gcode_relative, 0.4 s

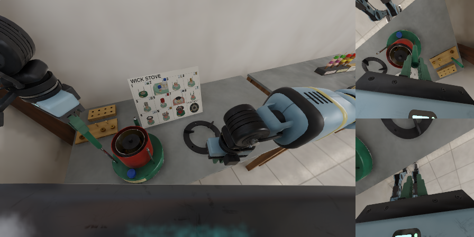R 295 -142 202, 2 1 -100, 6 -100 -1, 12. L 330 277 344, -1 1 -100, 42 91 1, 17. Base. Camera 137 1 617, 64 0 -77, 1 -100 0

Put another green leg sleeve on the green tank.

T2 G91 G1 X0.1 Y-0.3 Z-9.2 A0.0 B0.0 C0.0 S9.3
